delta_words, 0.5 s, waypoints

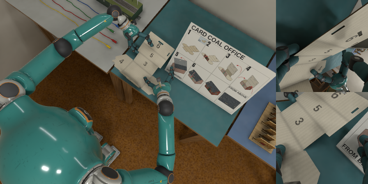R 118 1004 398, -6 48 88, 94 -28 21, 126, tips 0 -76 145, 12 74 147, -12 74 147. L 40 972 543, 62 67 -40, 72 -69 -4, 81, tips 0 48 146, 12 -48 146, -12 -51 146. Base. Camera 1040, 1 96 29, 100 -1 0

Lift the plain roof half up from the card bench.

R left 2 down 21 near 1 tipnear 1 tipright 4t500490495 L left 14 up 14 near 20 tipaway 7 cw 16 tipright 12 close 6t500500500i500500501m500513501 B500500500
